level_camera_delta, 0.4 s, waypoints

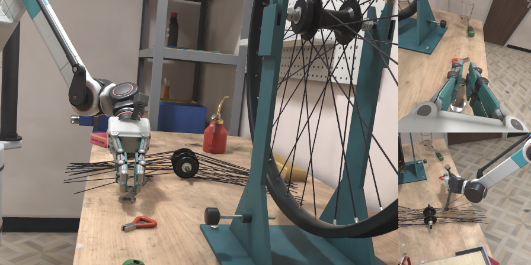R -107 213 764, 21 46 -86, -97 2 -22, 14. Camera 275, 1 15 99, 100 -10 0

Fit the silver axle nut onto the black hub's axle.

R519488520530489494486
